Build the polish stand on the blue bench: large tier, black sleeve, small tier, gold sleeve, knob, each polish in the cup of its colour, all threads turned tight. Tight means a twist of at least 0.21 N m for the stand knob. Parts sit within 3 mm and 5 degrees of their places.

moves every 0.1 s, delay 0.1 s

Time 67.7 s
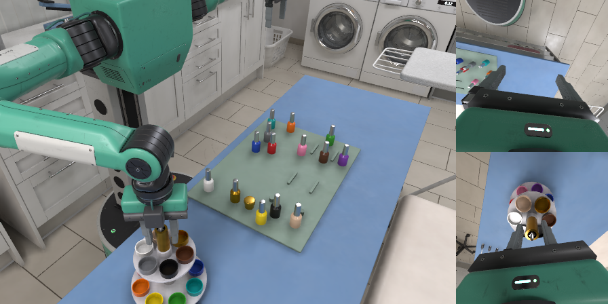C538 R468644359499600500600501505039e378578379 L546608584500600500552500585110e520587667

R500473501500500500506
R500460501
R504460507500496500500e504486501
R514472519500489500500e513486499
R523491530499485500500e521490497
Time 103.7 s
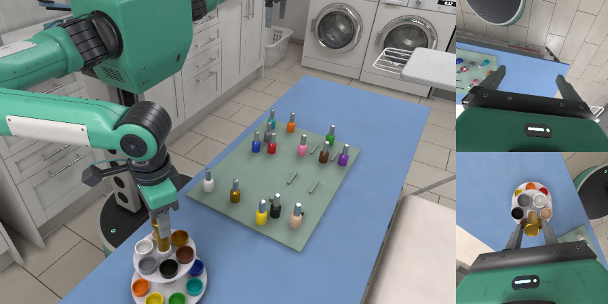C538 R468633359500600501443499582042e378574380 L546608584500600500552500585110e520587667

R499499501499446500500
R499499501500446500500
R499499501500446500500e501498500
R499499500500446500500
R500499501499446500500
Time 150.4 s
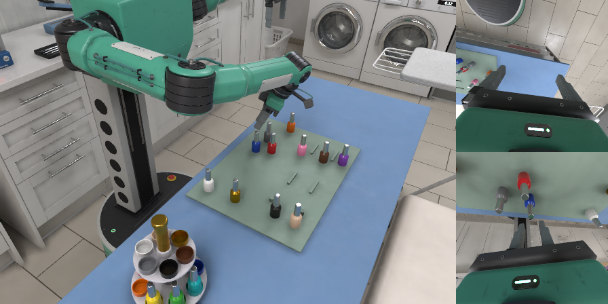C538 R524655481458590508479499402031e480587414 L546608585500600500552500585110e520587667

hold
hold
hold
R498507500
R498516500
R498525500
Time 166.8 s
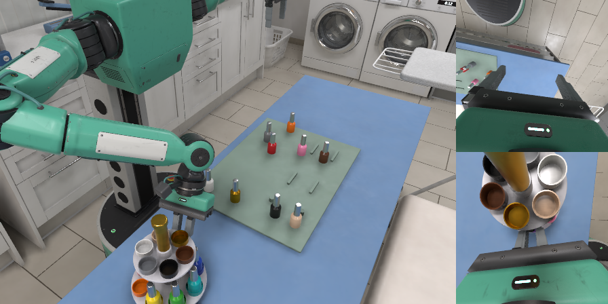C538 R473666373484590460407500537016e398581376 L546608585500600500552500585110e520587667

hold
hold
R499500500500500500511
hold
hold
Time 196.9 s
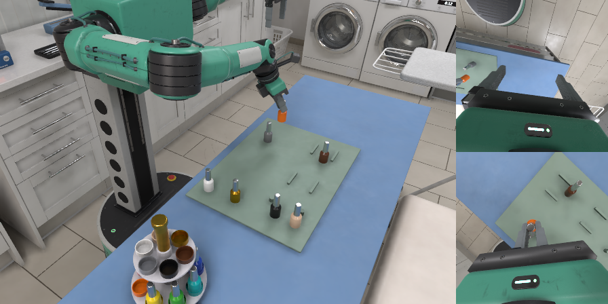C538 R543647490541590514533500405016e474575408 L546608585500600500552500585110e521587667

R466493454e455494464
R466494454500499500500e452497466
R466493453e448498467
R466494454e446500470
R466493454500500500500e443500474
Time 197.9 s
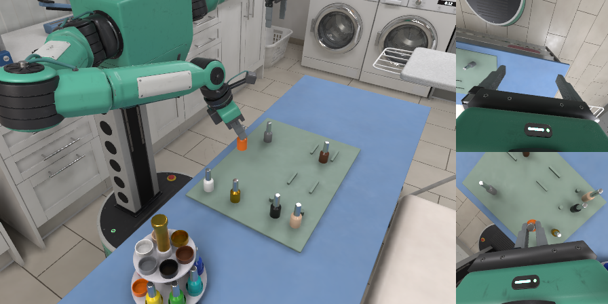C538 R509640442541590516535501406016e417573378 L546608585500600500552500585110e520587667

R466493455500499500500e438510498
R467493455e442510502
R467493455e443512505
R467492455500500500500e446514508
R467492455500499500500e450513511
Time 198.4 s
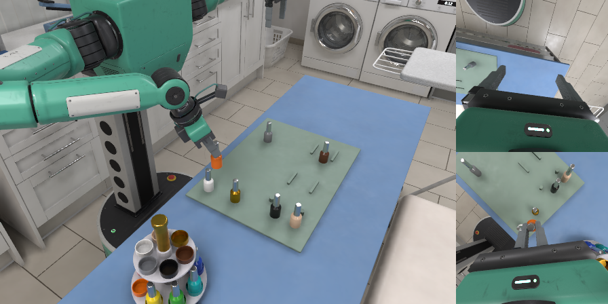C538 R491636419542589516535500406016e384578378 L546608585500600500552500585110e520587667

R467493455500499500500e454513512
R467493455
R467493456500500500500
R467493456
R467492456500499499500
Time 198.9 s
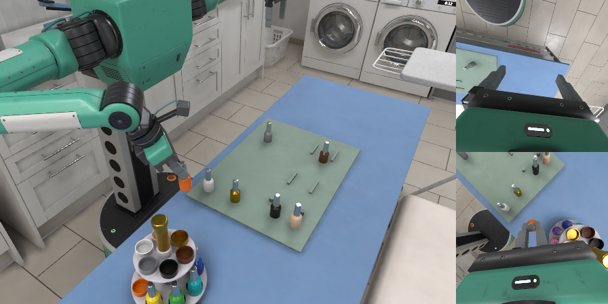C538 R474633395542589517537501407016e359586385 L546608584500600500552500585110e520586667

R467492455
R467493455
R467496456e485509510
R466500455500499500500e488509509
R467506456e491507507
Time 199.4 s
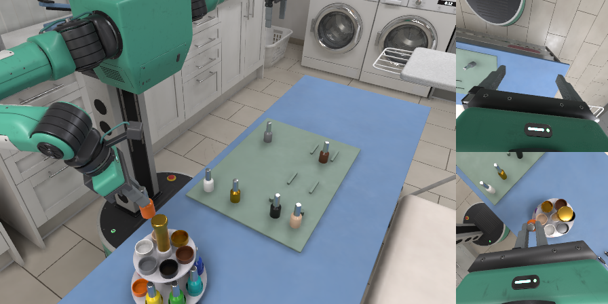C538 R457630371543588518538501407016e347590392 L546608584500600500552500585110e521587667

R469511457e493504505
R471521460500500500500
R477529465
R490537475
R503540487500499499500
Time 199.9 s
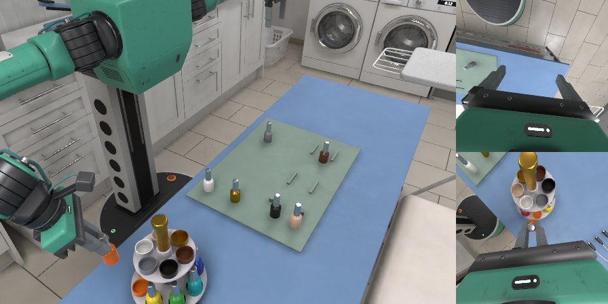C538 R442641350543588519539501408016e343593395 L546608584500600500552500585110e521587667

R509533497
R509521502
R506509504
hold
hold
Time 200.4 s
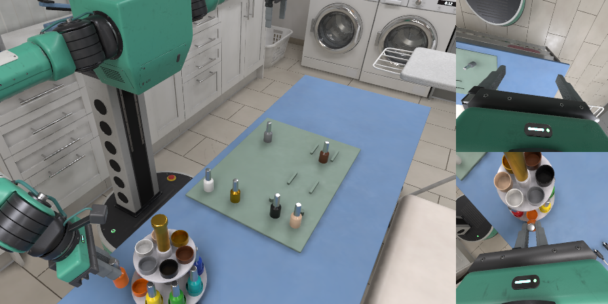C538 R446654349544588520540501408016e347591392 L546608584500600500552500585110e521587667

R499499501
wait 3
R500498502
hold
hold
R500499501
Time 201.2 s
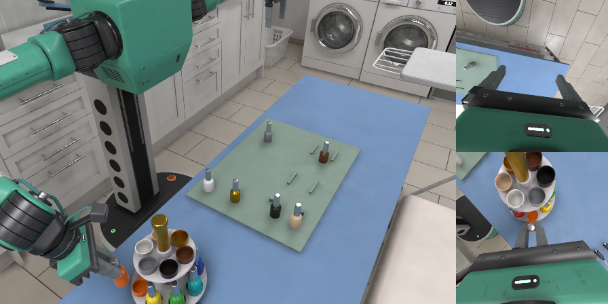C538 R446654349544588520539501408016e347591392 L546608584500600500552500585110e521587667

hold
R501502502500500499500
R505506503501500497500
R509511505503500494500
R513516507504500491500
R513518507502500493500
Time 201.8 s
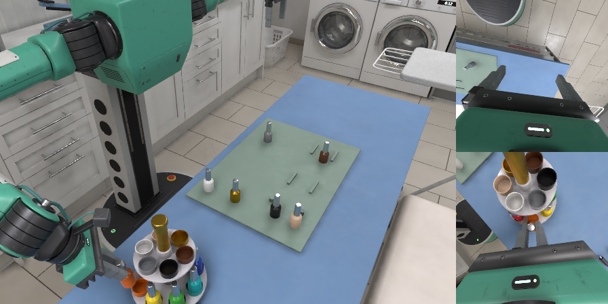C538 R449657350549584522539501408016e348591391 L546608584500600500552500585110e521587667

R508516505500500498500
R504511504498500503500
R503507503497500507500
R503504503497500508500
R503502502496500509500
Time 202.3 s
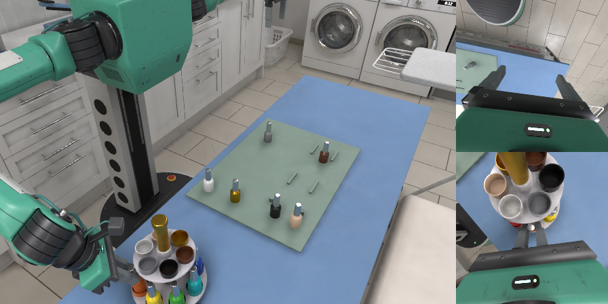C538 R453664352547586521540501408016e351590389 L546608584500600500552500585110e521587667

R502502502496500508500
R502502501497500505500
R501502501499500503500
R500501501
hold
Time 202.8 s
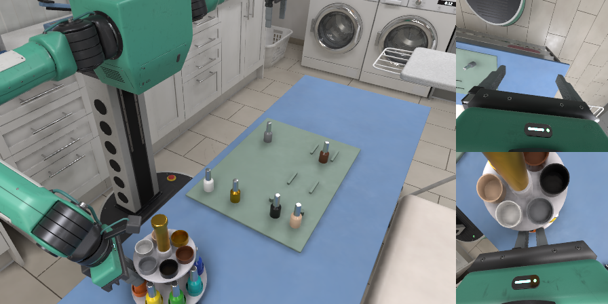C538 R454666353538591517540501408016e355590387 L546608584500600500552500585110e521587667

hold
R499500501500500500511
hold
hold
hold
R496495499
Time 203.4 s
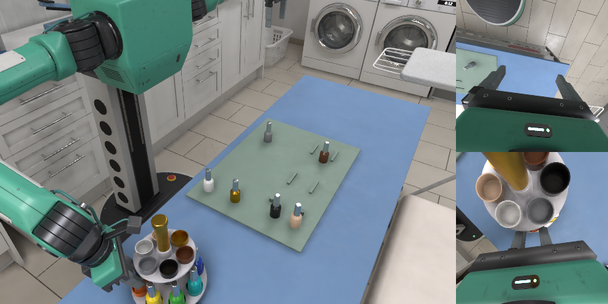C538 R454666353538591517540501408027e355590387 L546608584500600500552500585110e521587667

R490489497
R481481493499500500504
R472473490
R471471501500498500500
R478476524500496501500e476509517
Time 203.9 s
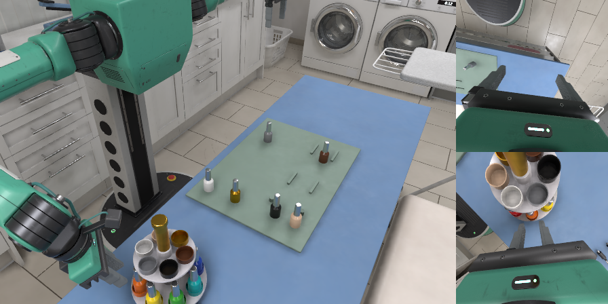C538 R445658349538591516540500408031e350590390 L546608584500600500552500585110e521587667

R491486543500495501500e480511515
R503493552500495501500
R513498554500496500500
R518501554500496500500
R523500552500496500500
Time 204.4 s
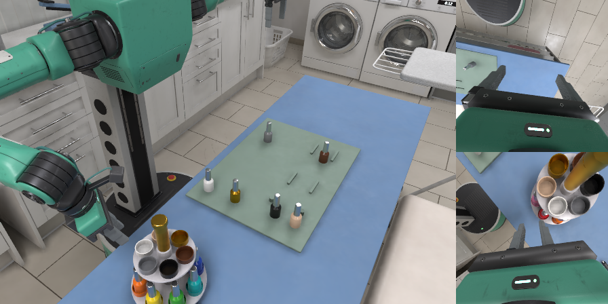C538 R445653372536591519547500412031e340594397 L546608584500600500552500585110e521587667

R527500550500496501500
R530500547501496500500
R532500546501496500500
R533500545500496500500
R533500545500496500500
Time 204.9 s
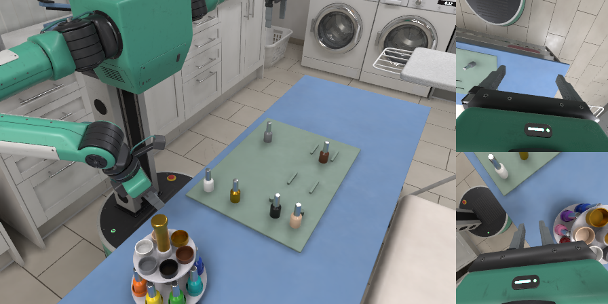C538 R461653397533592522553501415031e348591391 L546608584500600500552500585110e521587667

R533500544500497500500e542488480
R533500545500497500500e548485480 Le499498501
R533499545500496500500e554485482
R533499544500496500500e557488485
R534499545500496500500e560488487
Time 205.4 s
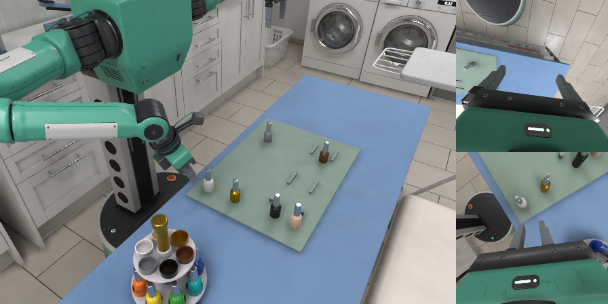C538 R479654421531592523559501419031e372584380 L546608584500600500552500585110e520586667

R533500545500496500500e563488491
R532500545500496499500e564489496
R533500545500497499500e565491500
R533500544500497500500e565493504
R533500545500496500500e565494508
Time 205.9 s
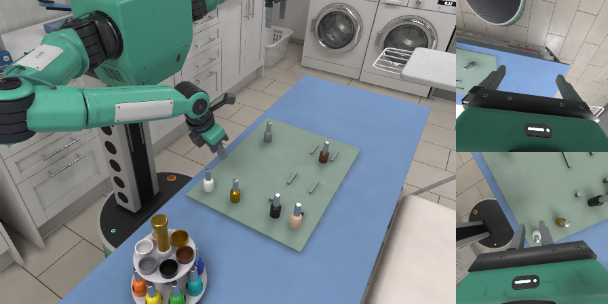C538 R497654444529592525564501423031e405578377 L546608585500600500552500585110e520587667

R533500545500496500500e566496514
R533499545500496500500e562497517
R533499544500496500500e560499521
R532500543500497499500e556499525
R532499543500497499500
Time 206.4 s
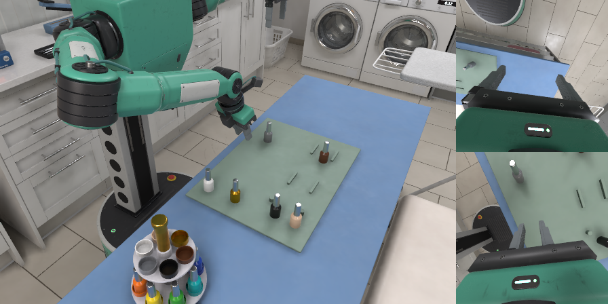C538 R515654467526593527569501428031e439576384 L546608585500600500552500585110e520587667

R532500544500496500500
R531499542500496500500
R529500540500497499500
R524500533500498499500
R517499525500498499500e525500523
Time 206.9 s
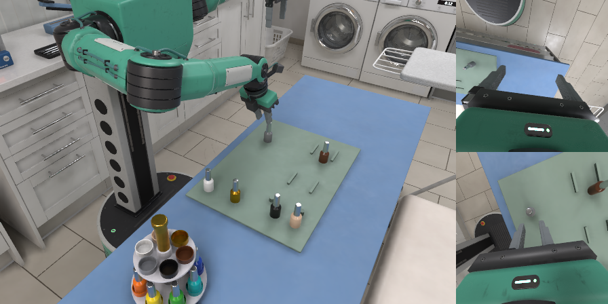C538 R532655490525593528573501432031e465577400 L546608585500600500552500585110e521587667

R510499514
hold
R499499500
R498499499500500500500
R499499500
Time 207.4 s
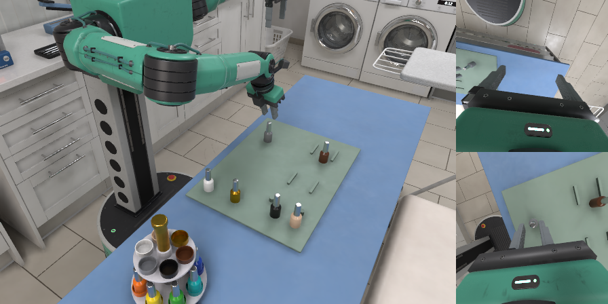C538 R536655495525593528574500433031e472577406 L546608585500600500552500585110e521587667

hold
R498503500
R498511499
R498521499
R499528500
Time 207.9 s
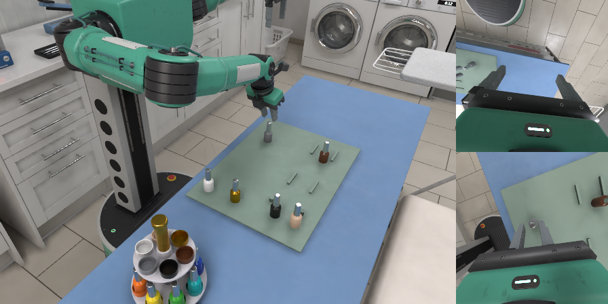C538 R536658495524593528574501433031e472578406 L546608585500600500552500585110e520587667

R499528500
R499522499
R498513499
R498506499
hold
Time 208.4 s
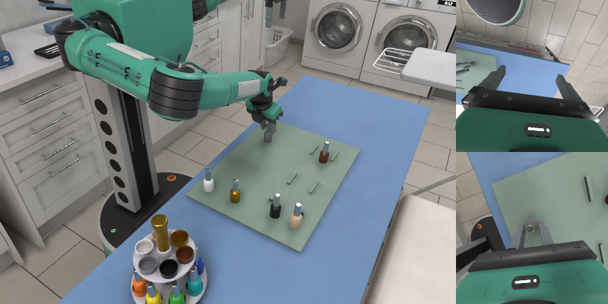C538 R535670495524593528574501433031e473586407 L546608585500600500552500585110e520587667

R499499500
R499499500500500500470
hold
hold
hold
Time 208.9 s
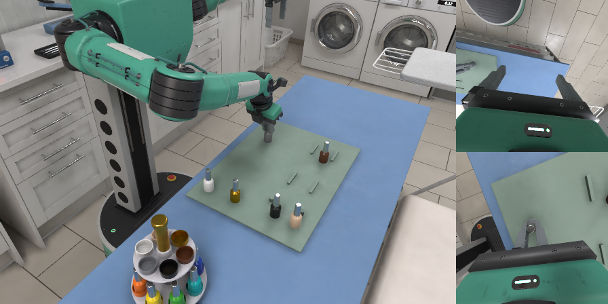C538 R535670495524593528574501433016e474586407 L546608585500600500552500585110e520587667

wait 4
R498499499
hold
R498499499
hold
hold
R499489499
R497480497
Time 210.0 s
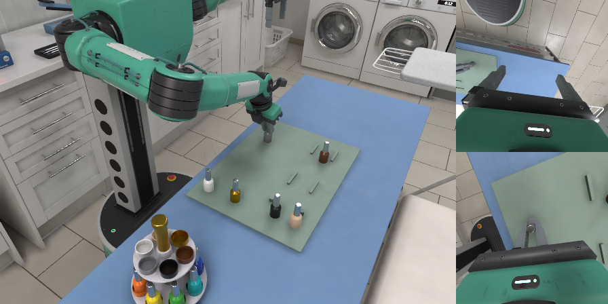C538 R535670494524593528574501433016e473586406 L546608585500600500552500585110e520587667

R488476485e484483485
R479479470e472484475
R472482459e461487468
R468485455500499500500e454491466
R467487453e450492468
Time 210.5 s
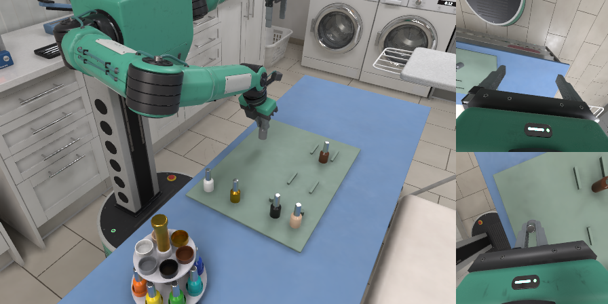C538 R528660484525593528574500433016e462579397 L546608585500600500552500585110e520586667

R467487453e447492471
R467487453e445495474
R467487453e443497477
R468486452e442498481
R468488453e440501484
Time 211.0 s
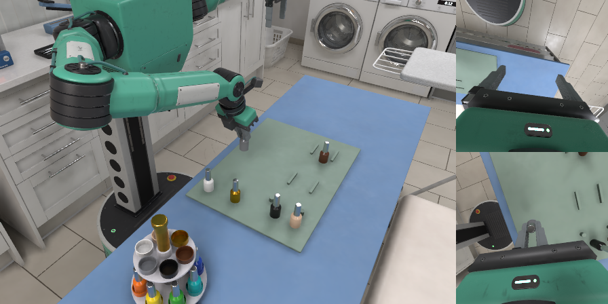C538 R511653459525593528575500434016e433575382 L546608585500600500552500585110e520587667

R467487453e438502488
R467487453e440503493
R468487453e440503496
R468487452
R468487453
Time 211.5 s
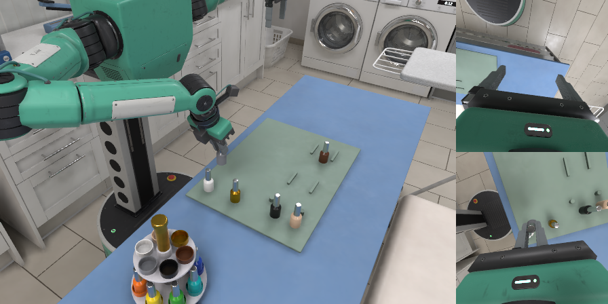C538 R495647435525593528575500434016e400577377 L546608585500600500552500585110e520587667

R468487453
R468488453500499501500
R468488453
R468487453
R468486453
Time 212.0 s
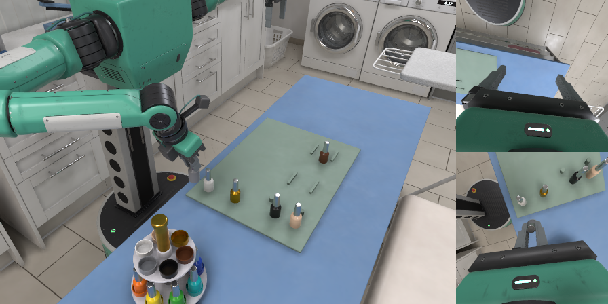C538 R478640410524593529575501434016e373582380 L546608584500600500552500585110e520587667

R468487453
R468487453
R469487453
R471487452
R475487450
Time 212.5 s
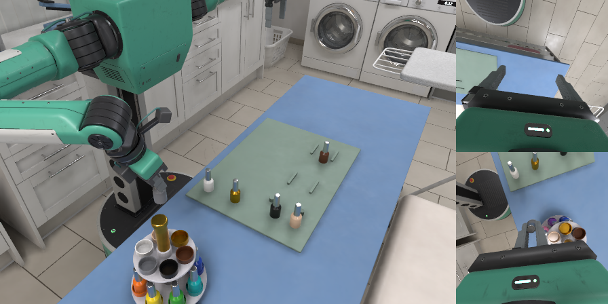C538 R461633386524593529575501434016e357587386 L546608584500600500552500585110e520587667

R480488448
R489489446
R498492445499499500500
R509498451e529487487 Le501500500
R517505462e532486487
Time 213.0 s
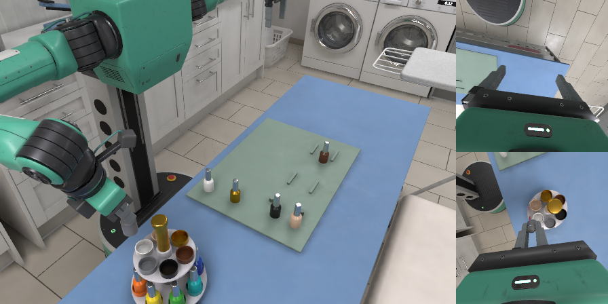C538 R453628358524593529576501435016e358586386 L546608584500600500552500585110e521587667

R519508481
R514511500
R508507505
hold
hold
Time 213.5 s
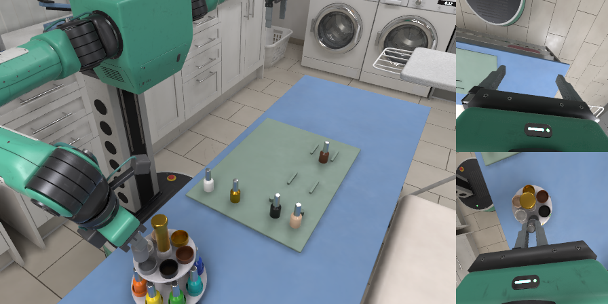C538 R460633349524593528576501435016e367583382 L546608584500600500552500585110e520587667

hold
hold
hold
R500498502
hold
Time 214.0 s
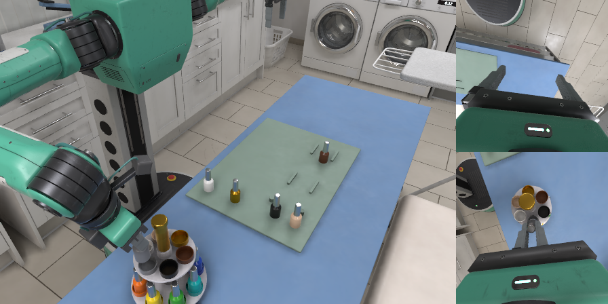C538 R461633349524593528576501435016e368583382 L546608584500600500552500585110e520587667

R500498502
hold
hold
hold
R500506502
R501512503
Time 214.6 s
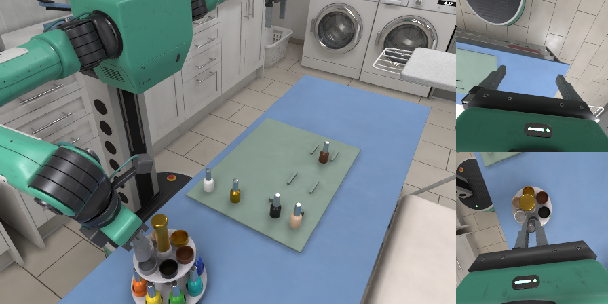C538 R461632349524593528576501435016e368583382 L546608584500600500552500585110e520587667

R501515503
R501515503
R500513502
R500510501
R499508501
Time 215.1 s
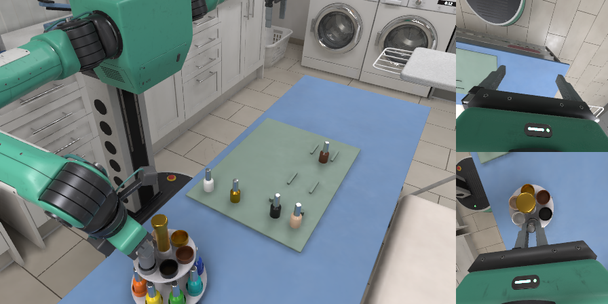C538 R462640350524593528576501435016e368584382 L546608584500600500552500585110e520587667

R499507501
hold
hold
hold
R500499501500500500511
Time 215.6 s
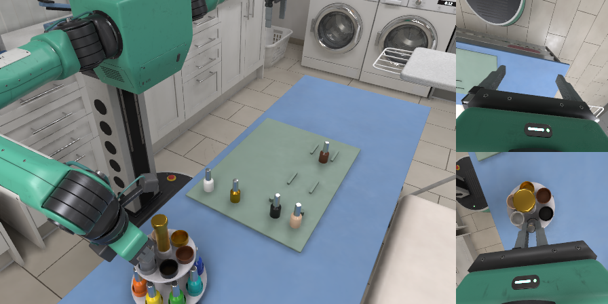C538 R461643350524593528576501435016e368584382 L546608584500600500552500585110e520587667

hold
hold
hold
R498494500
R497486499
R497472499500500500504
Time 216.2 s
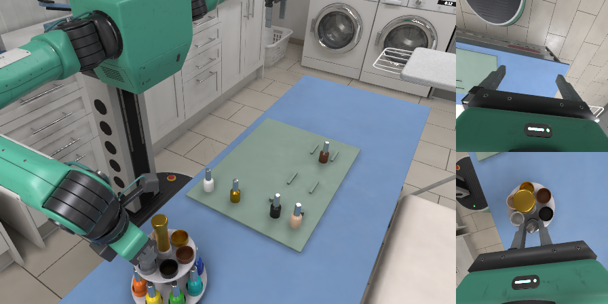C538 R461643350524593528576501435027e368584382 L546608584500600500552500585110e520587667

R497459500
R501455510
R507458527
R512472542e497494502
R514489550500501500500e496495502
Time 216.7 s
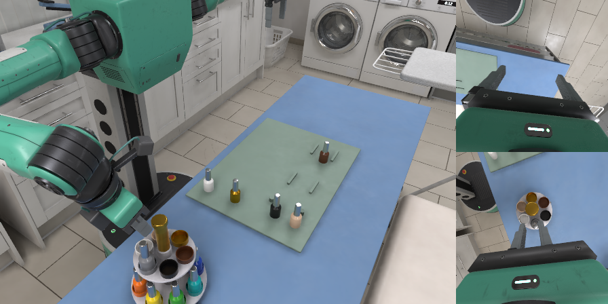C538 R462624354524593528576501435031e367582382 L546608584500600500552500585110e520587667

R515505553
R515517552
R515523551
R515525550
R515525550
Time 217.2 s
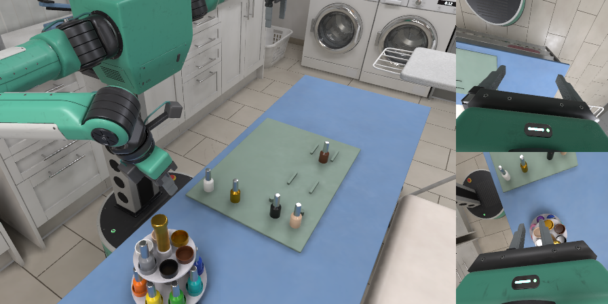C538 R470627381524593528575501434031e366582383 L546608584500600500552500585110e521587667

R514525550
R514524549
R514525549e520496494
R515525550501501500500e526493493
R515525550
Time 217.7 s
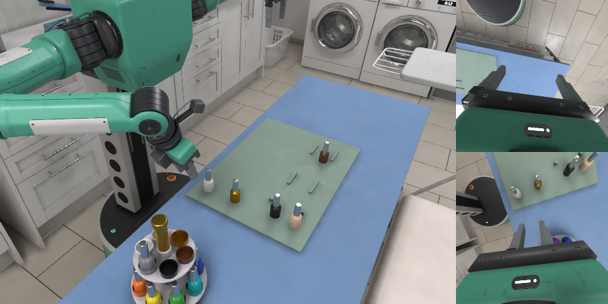C538 R478640406524593528575501434031e373582380 L546608584500600500552500585110e521587667

R514524547
R513523546500500499500
R510518538
R507514529
R504507516
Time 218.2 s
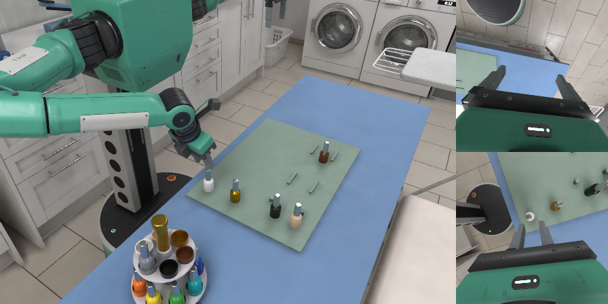C538 R486652430524593528575501433031e390581377 L546608585500600500552500585110e521587667

R501503507
hold
hold
hold
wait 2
R499499499
